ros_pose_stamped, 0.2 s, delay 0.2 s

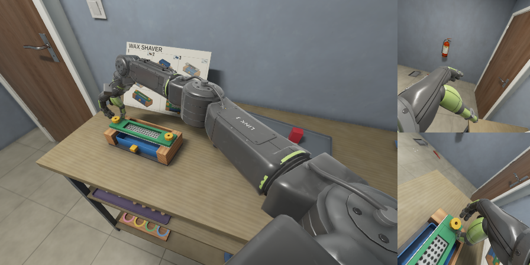R 712 -88 99, 0 0 -100, 74 68 0, 33, tips 15 23 124, 24 71 125, 7 71 125, -10 40 66, -22 40 59. L 463 260 492, 78 -35 -52, -51 -84 -19, 96, tips 15 12 123, 21 -106 124, 4 -106 125, -13 -107 122, -28 -104 102. Base. Head -35 43. Camera 92 -45 513, 60 -41 -69, -57 -82 0
right_pose: {position: {x: 0.7116, y: -0.0877, z: 0.0987}, orientation: {x: -0.401, y: -0.916, z: -0.002, w: 0.002}}
right_gripper: {position: 0.0334}
right_thumb: {thumb_x: 0.0152, thumb_y: 0.0226, thumb_z: 0.1241}
right_index: {index_x: 0.0238, index_y: 0.0713, index_z: 0.1254}
right_middle: {middle_x: 0.0066, middle_y: 0.0709, middle_z: 0.1254}
right_ring: {ring_x: -0.0098, ring_y: 0.0404, ring_z: 0.0658}
right_little: {little_x: -0.0217, little_y: 0.0395, little_z: 0.0592}
left_pose: {position: {x: 0.4631, y: 0.2600, z: 0.4922}, orientation: {x: 0.827, y: -0.278, z: 0.486, w: 0.046}}
left_gripper: {position: 0.0960}
left_thumb: {thumb_x: 0.0151, thumb_y: 0.0120, thumb_z: 0.1231}
left_index: {index_x: 0.0211, index_y: -0.1057, index_z: 0.1242}
left_middle: {middle_x: 0.0040, middle_y: -0.1062, middle_z: 0.1253}
left_ring: {ring_x: -0.0126, ring_y: -0.1069, ring_z: 0.1215}
left_little: {little_x: -0.0282, little_y: -0.1044, little_z: 0.1022}
base: {forward: 0.0000, left: 0.0000, turn_left: 0.000}
head: {pan: -0.606, tilt: 0.758}

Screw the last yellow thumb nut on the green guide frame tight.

right_pose: {position: {x: 0.6898, y: -0.0700, z: 0.0993}, orientation: {x: -0.401, y: -0.916, z: -0.002, w: -0.001}}
right_gripper: {position: 0.0332}
right_thumb: {thumb_x: 0.0154, thumb_y: 0.0234, thumb_z: 0.1244}
right_index: {index_x: 0.0238, index_y: 0.0709, index_z: 0.1254}
right_middle: {middle_x: 0.0063, middle_y: 0.0712, middle_z: 0.1253}
right_ring: {ring_x: -0.0099, ring_y: 0.0403, ring_z: 0.0659}
right_little: {little_x: -0.0211, little_y: 0.0396, little_z: 0.0587}
left_pose: {position: {x: 0.4620, y: 0.2591, z: 0.4929}, orientation: {x: 0.827, y: -0.279, z: 0.487, w: 0.046}}
base: {forward: 0.0001, left: 0.0000, turn_left: 0.000}
